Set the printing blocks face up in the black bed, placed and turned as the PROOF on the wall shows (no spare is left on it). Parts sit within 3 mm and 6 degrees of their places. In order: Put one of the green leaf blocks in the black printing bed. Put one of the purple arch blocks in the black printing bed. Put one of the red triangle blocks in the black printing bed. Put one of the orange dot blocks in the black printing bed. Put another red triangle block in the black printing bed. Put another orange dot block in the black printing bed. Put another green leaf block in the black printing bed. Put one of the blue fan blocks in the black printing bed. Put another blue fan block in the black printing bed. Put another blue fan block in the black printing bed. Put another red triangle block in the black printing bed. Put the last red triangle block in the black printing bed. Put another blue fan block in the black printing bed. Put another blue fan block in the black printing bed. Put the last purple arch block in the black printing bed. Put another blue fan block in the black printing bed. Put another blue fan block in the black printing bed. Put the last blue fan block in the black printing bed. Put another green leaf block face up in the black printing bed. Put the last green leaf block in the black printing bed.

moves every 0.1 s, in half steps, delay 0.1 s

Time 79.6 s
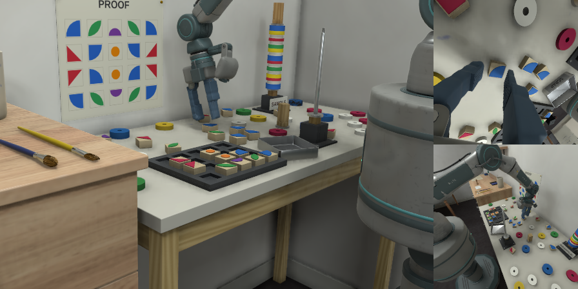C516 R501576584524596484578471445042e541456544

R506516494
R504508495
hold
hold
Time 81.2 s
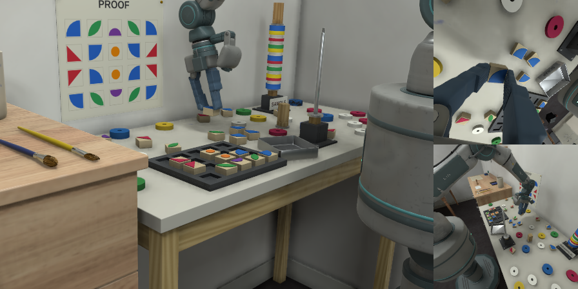C516 R502564572523596484577472443031e543441535

R499484383499508498500
R499492383497508499500
R501492382498508501500
R501494382498506501500
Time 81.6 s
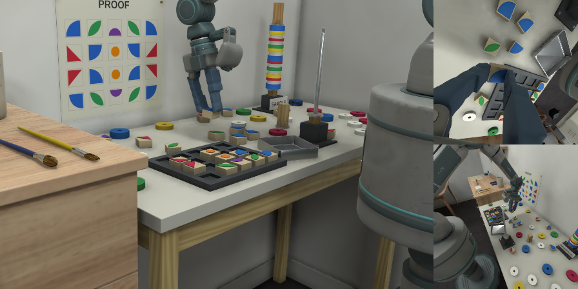C516 R501562548523596482574471439031e542432524

R501496382498506501500
R500500385497506499500
R500502385497508499500
R502504384500508500500
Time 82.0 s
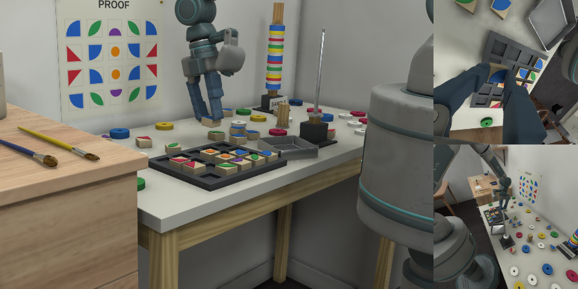C516 R501563524522596481571471436031e540426512

R502506384500508500500
R501512387498506501500
R499520395498506501500
R500528423
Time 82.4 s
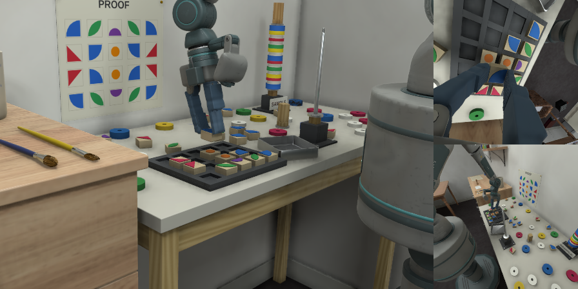C516 R501565503521596481569471433031e538424502

R502532454498504501500
R503522482
R502508496
hold
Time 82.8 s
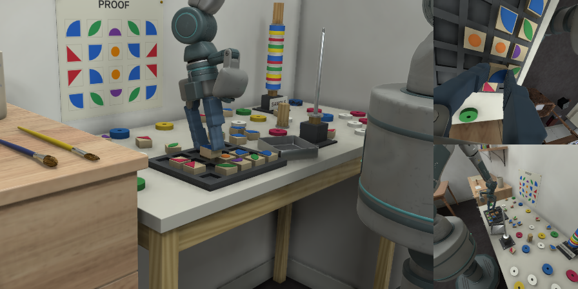C516 R501570495520596480567471432031e535427497

hold
hold
R501512502
R501526502
R501530502
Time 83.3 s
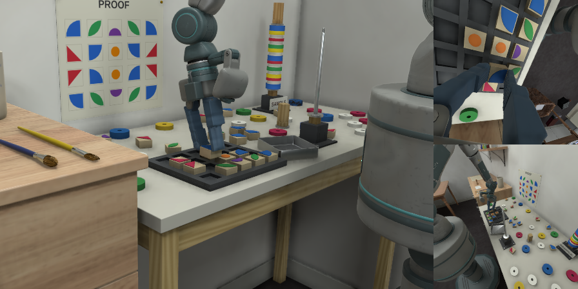C516 R501571495520596480567471432031e534428497

R501522502
R503516501
R503512501
hold
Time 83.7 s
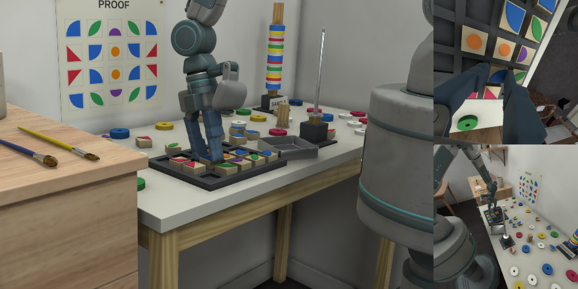C516 R501577495520596480567471432031e531432498

hold
hold
R500498500500502500510
R500498500500502500505
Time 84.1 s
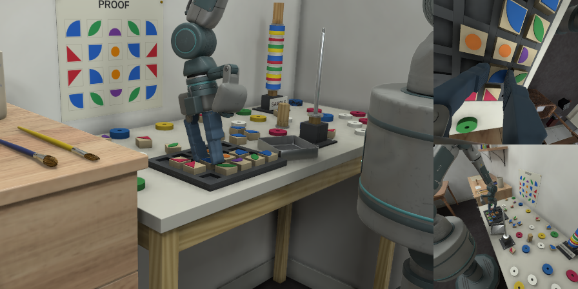C516 R501578495521596479567471432031e531433498

hold
hold
hold
hold
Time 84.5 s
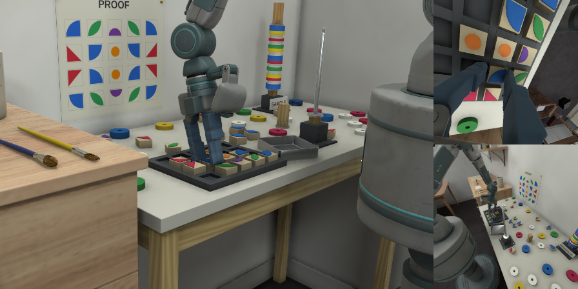C516 R500578495521596479567471431036e530433498

R501494502
R501476502
R501454502501500502505
R499442505
R492444514
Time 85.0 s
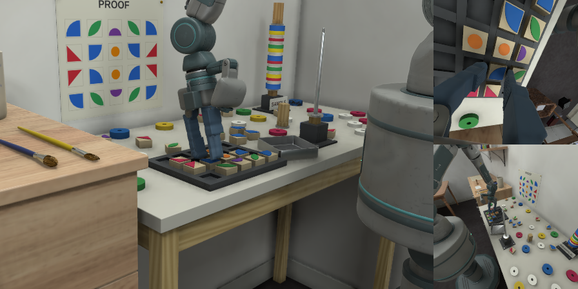C516 R500572495520596480567471431041e534427497

R467456539499506498500
R443470563499512498500
R427484580500516500500
R423490585500518500500
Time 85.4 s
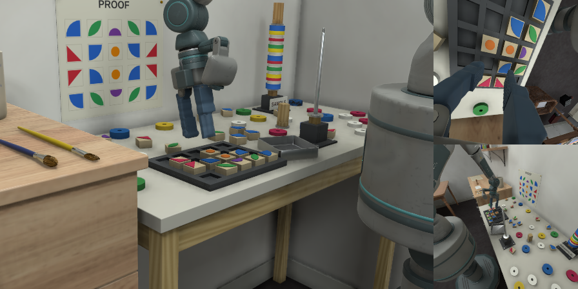C516 R492564504519596478563471428041e535429503

R421494586501520502500
R421498586501520502500
R421502586501520502500
R421508586501520502500
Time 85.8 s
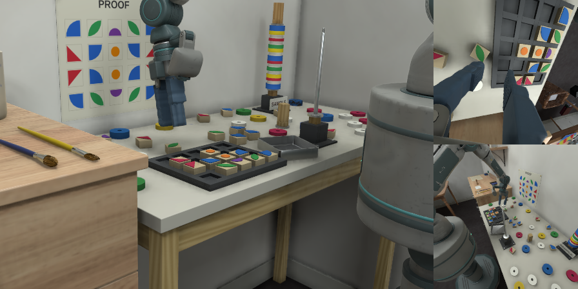C516 R475564522516596476552471420041e530441513

R423516585501520502500
R430524578501518502500
R452534555501514502500
R473538528501508502500
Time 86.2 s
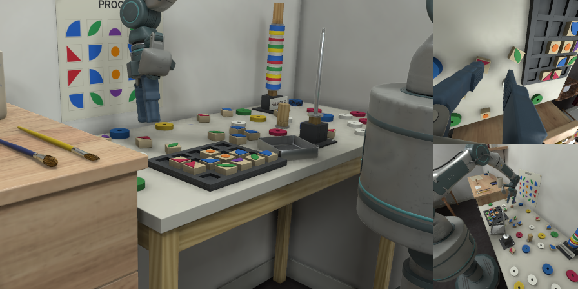C516 R460567539513596474541471414041e525459521

R489524509501504502500
hold
R503498501
hold
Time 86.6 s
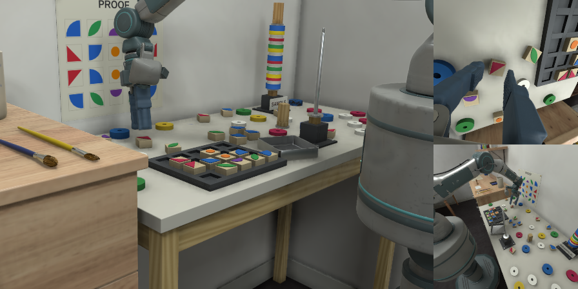C516 R457572541512596474539471412041e524463522

hold
hold
R504510495
R505524492498502501500
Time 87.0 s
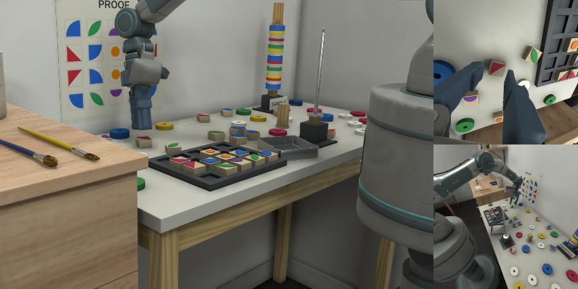C516 R457572541512596474539471412041e524463522

R506530491
R507526493
R506516494
R502508496
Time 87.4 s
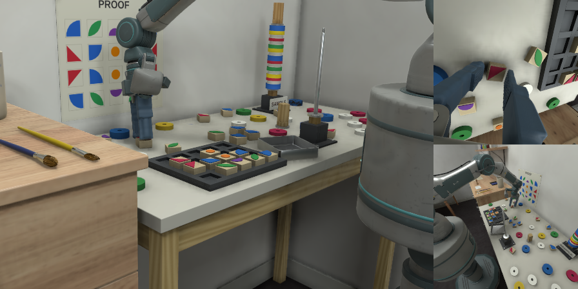C516 R458578540512596473538470412041e523466522

R502500499
hold
R503496501501500502460
R503496501501500502460
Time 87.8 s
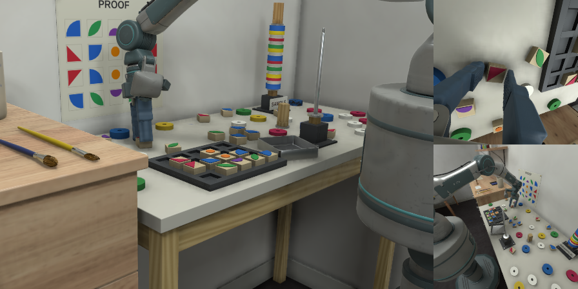C516 R458579539512596473538471412041e523466522

R503496498500500500460
R503498498
R503498501500500500490
R503498501500500500490
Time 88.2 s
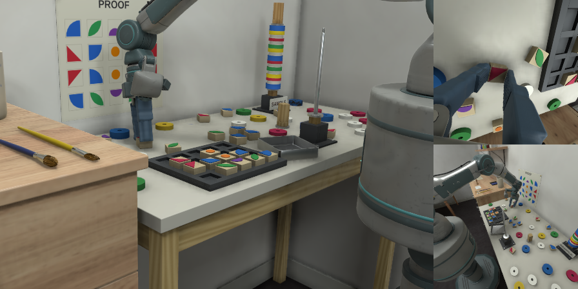C516 R458579539511596473538471412031e523466522

R503494501500500500490
R502480499
R503458498
R512438497
R526428493500496500500
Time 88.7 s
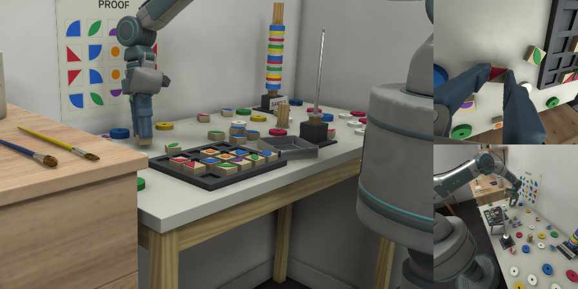C516 R458574539511596473538471412031e524460521

R554438485500492500500
R580456477500488500500
R600474472499484498500
R604482471499482498500
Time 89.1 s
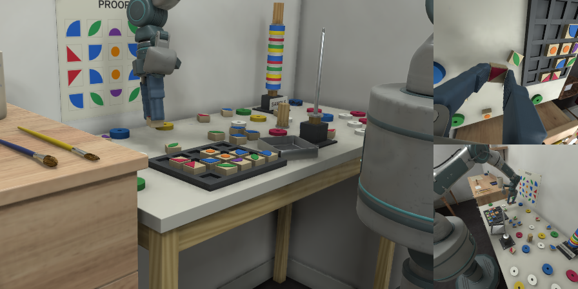C516 R468564536512596474543472414031e529447519

R609490471499482498500
R608494469501484497500
R608498469501484497500
R608500469499484498500
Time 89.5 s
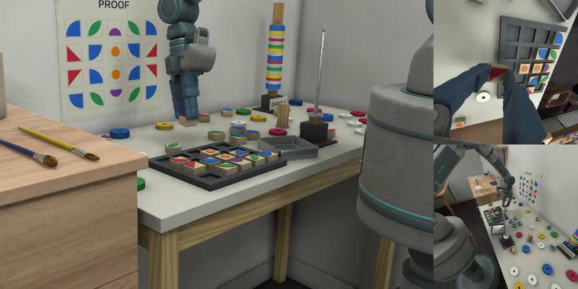C516 R489562530515596476552471420031e538432516

R608502469500484500500
R606506470500484500500
R603512470499482498500
R595520472499484498500
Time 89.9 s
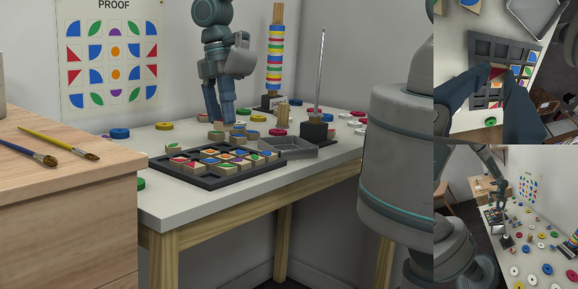C516 R513564523518596478562472427031e546421514

R568528482501488497500
R540532489
R516522495
hold
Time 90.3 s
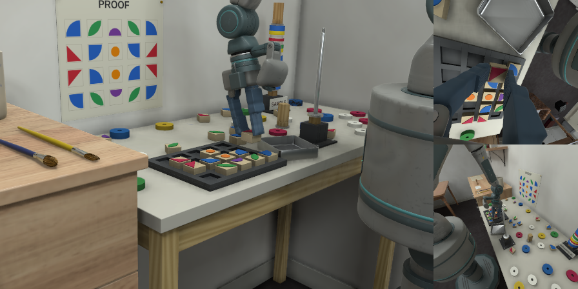C516 R525569520520596479567471432031e546422514

hold
hold
R502514499
R502528499
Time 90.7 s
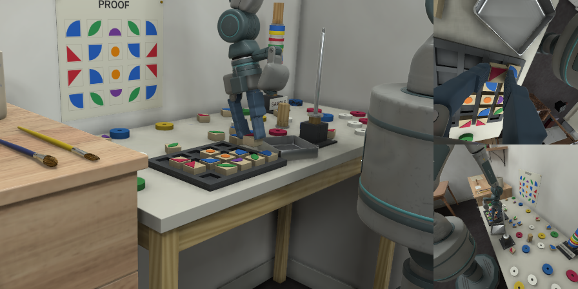C516 R525570519521596479567471432031e546422514

R502532499
R500524500
R502516499
R502510499
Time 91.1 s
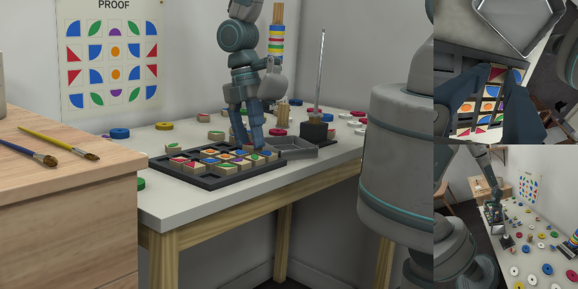C516 R525577519521596479567471432031e542427516

R502506499
hold
R502500499501502502500
hold
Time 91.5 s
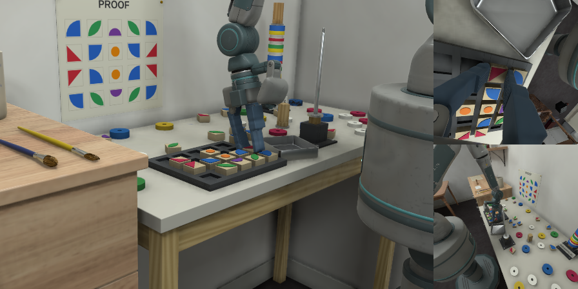C516 R525578519521596479567471432031e541428517

hold
R500500500500500500510
R500500500500500500506
hold
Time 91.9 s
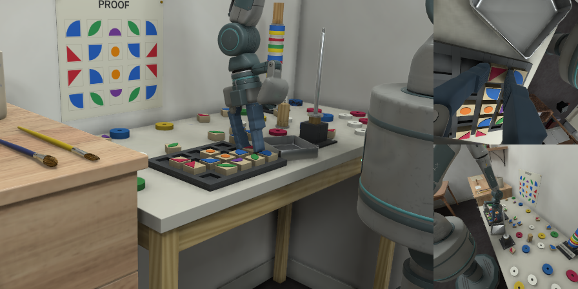C516 R525578519520596479567471431041e541428517

R503498501
R503494501
R503478501
R503460501500500500505
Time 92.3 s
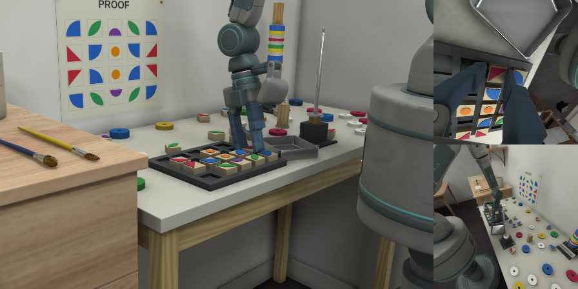C516 R525577519520596479567471431037e542427516

R505448504
R510448513500498500500
R521460539500492500500
R535476565500484500500
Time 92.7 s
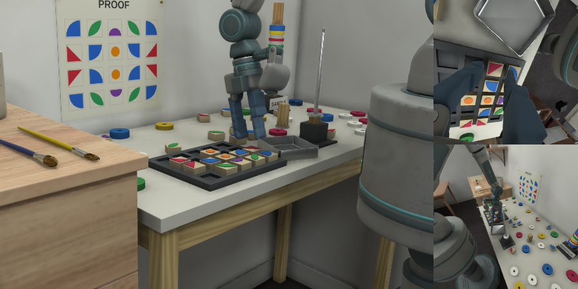C516 R526569521520596480567472431042e547421515

R546488587500474500500
R546494594500466500500
R540496595500462500500
R530498594502460499500
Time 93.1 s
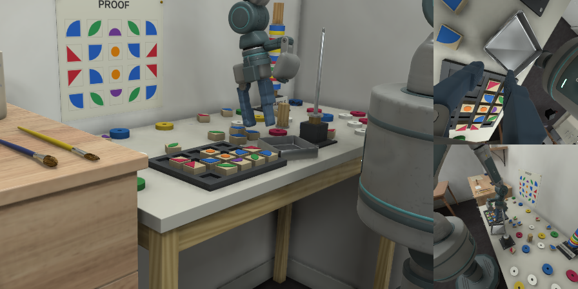C516 R534566536523596483577472443042e553419522

R522498597502460499500
R517498600502460499500
R512498608502464499500
R509498611502468499500
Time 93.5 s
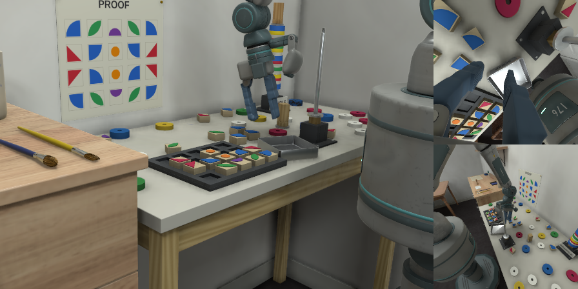C516 R539566556527596489590471467042e557422530

R512498612502478499500
R522498609503486501500
R544498595503496501500
R568498573502506499500
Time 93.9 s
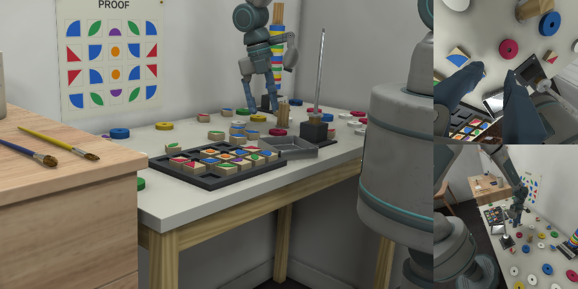C516 R543565582528596494594471482042e562428542

R592498540502514499500
R605496511503518501500
R611496486503520501500
R608500474502520499500
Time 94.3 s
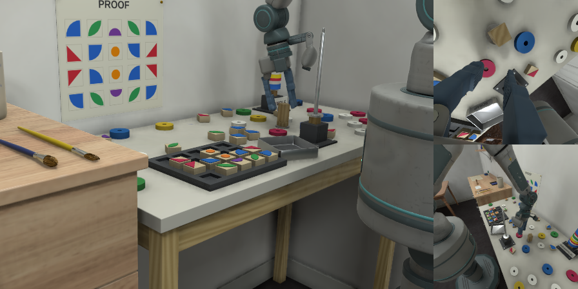C516 R559565589527596492592471475042e570427547

R604510471501516497500
R598520473501510497500
R572530480
R541534487500502500500
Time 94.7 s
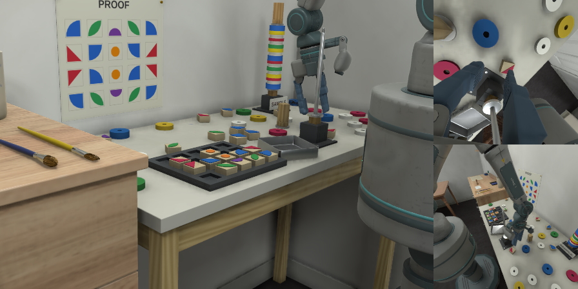C516 R581568584527596489589471464042e581423549

R515522493
R504506495
R501498497502500499500
hold
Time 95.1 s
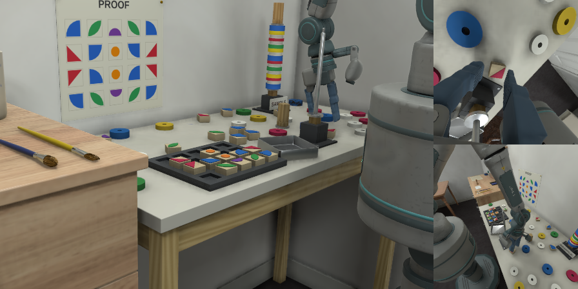C516 R586573583526596489589471463042e583425552

hold
hold
hold
R500496496
hold
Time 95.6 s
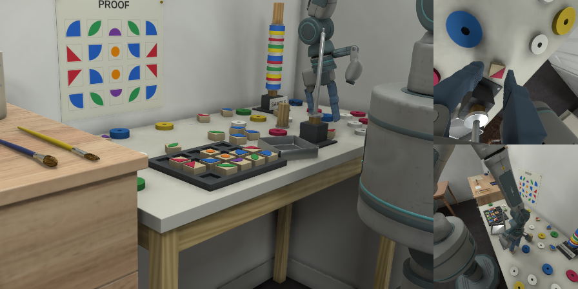C516 R586573583527596489588471463042e583425552

hold
hold
R504512495
R507524493
R509530492
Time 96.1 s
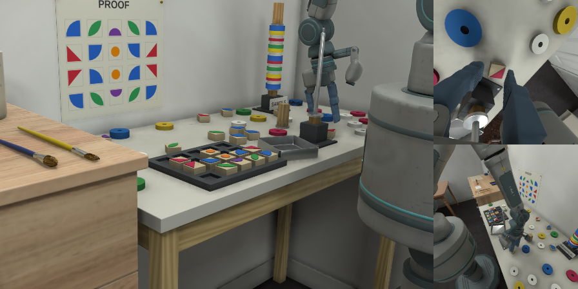C516 R587575582527596489588471463042e583427553

R509526495
R507518496
R503508498
hold
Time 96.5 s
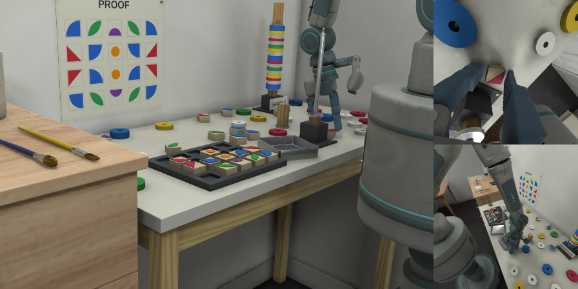C516 R588580582527596489588471463042e583430556

hold
R501498497500500500460
R501498497500500500460
R501498497500500500460
hold
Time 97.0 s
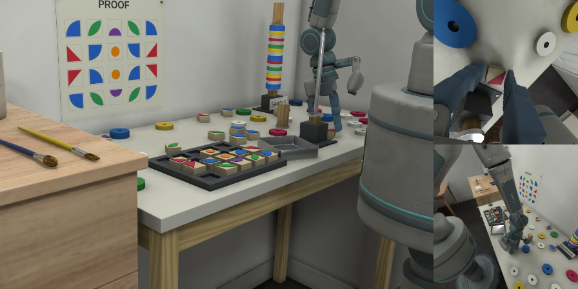C516 R588580582527596489588471463032e583430556

R501498497500500500490
R501498497500500500490
R501494497500500500490
R499476498
R497454499
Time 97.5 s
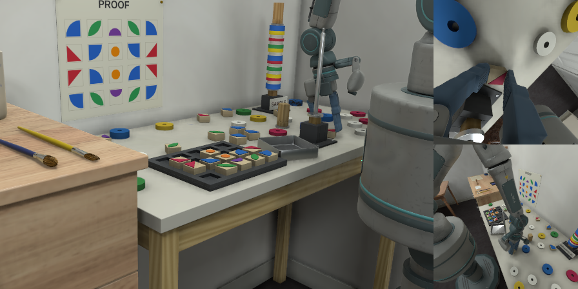C516 R588580582527596489588471463031e583430556

R486438499500498500500
R469434503500492500500
R436446511500482500500
R407460517500470500500
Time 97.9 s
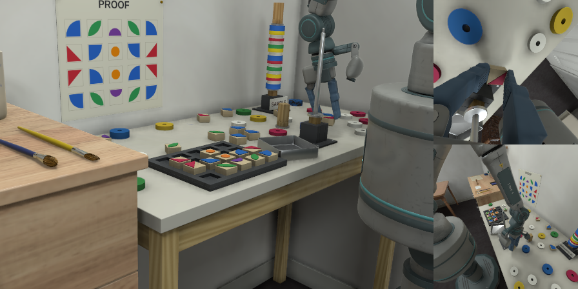C516 R585569582527596490589471465031e583423549

R389476518500464500500
R385484514500460500500
R387490503501460502500
R390492490501460502500
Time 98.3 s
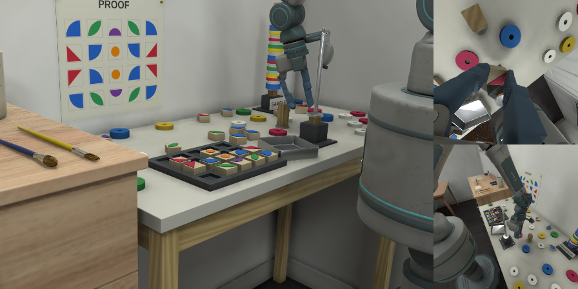C516 R564563586529596496595470487031e572423544

R402494462501462502500
R415496437501462502500
R427500416501462502500
R437502405498462501500
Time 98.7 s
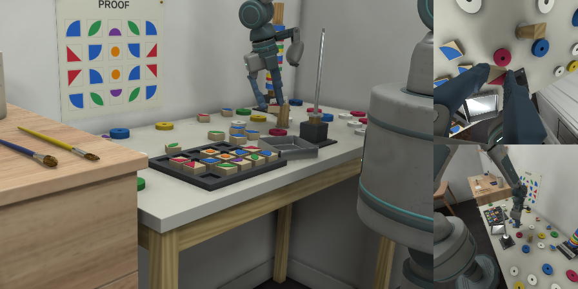C516 R543562580529596505595470514031e561423536

R443504399498462501500
R446502400498462501500
R447504399498462501500
R447508399498462501500
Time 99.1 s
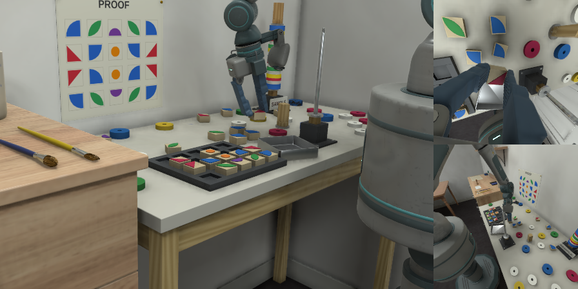C516 R530563560527596513587470539031e552421523

R448514400498462501500
R454518409500464500500
R466524429498472501500
R479528454498482501500
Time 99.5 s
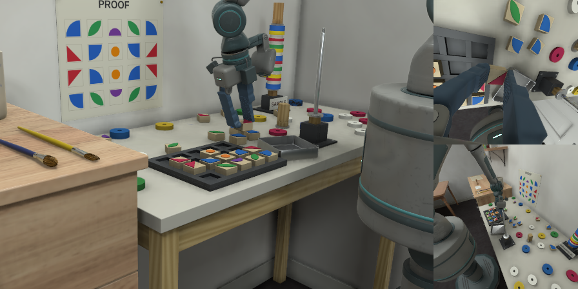C516 R518567538522595521572470563031e543422507

R492518479
hold
hold
hold
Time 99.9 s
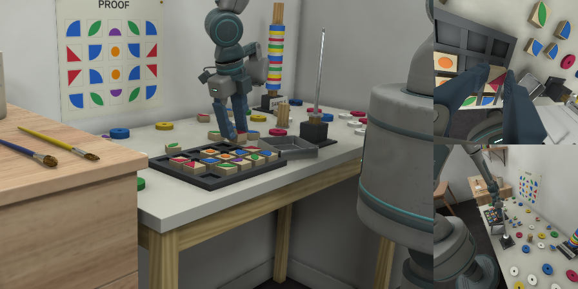C516 R516570534521596521568471567031e541423506

hold
hold
R504498502
hold
R504498502
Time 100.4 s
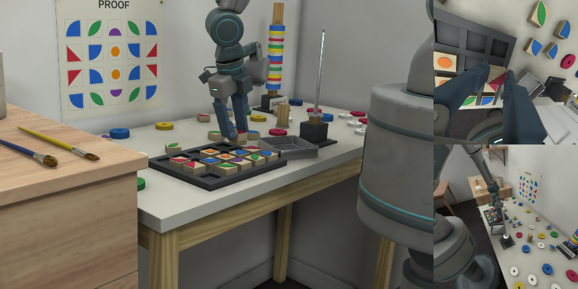C516 R516570534521596521568471567031e541423506

hold
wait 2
R502514499
R500528500
R500532500
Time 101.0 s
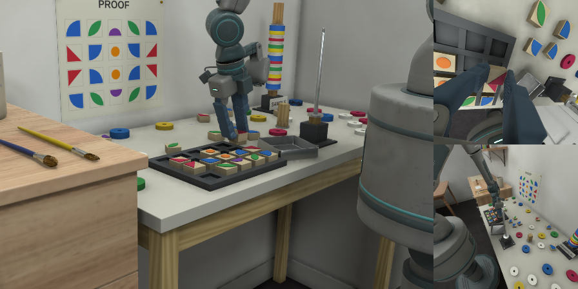C516 R517572535521596521568471567031e539425507

R500524500
R503516501
R503510501
R502506499
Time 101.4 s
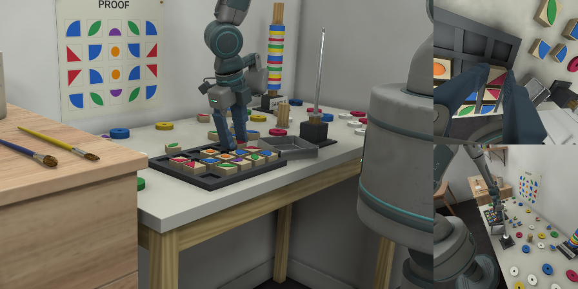C516 R516577535521596521568471567031e537428508

R502502499
hold
hold
R502498499500500500510
R502498499500500500505
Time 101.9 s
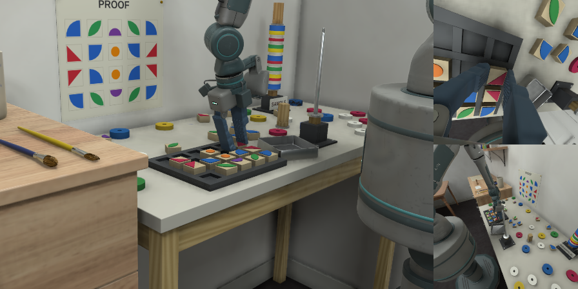C516 R516578535521596521568471567031e536429508

hold
hold
R502488499
R500472500
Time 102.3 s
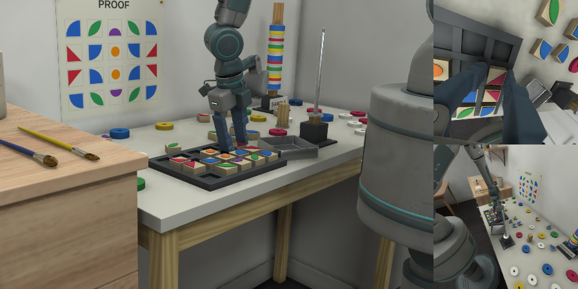C516 R516578535521595521568470567036e536429508

R501454502500500500506
R503442505
R505446520500504500500
R506462544500508500500
